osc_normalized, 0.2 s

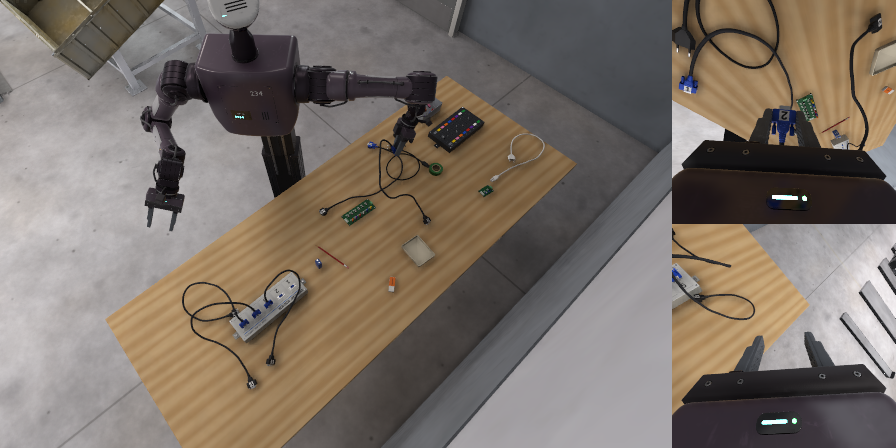R 436 -303 355, 56 -32 -77, 4 -91 41, 58. L -46 509 197, 31 -26 -91, 94 22 25, 33. Base. Camera 1025 340 1505, -47 -4 -88, -6 100 -2

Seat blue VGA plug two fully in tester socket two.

[0.000, 0.000, 0.000, 0.000, 0.000, 0.000, -0.05, 0.044, -0.033, 0.000, -0.028, 0.002, 0.028, 1.00, 0.000, 0.000, 0.000]
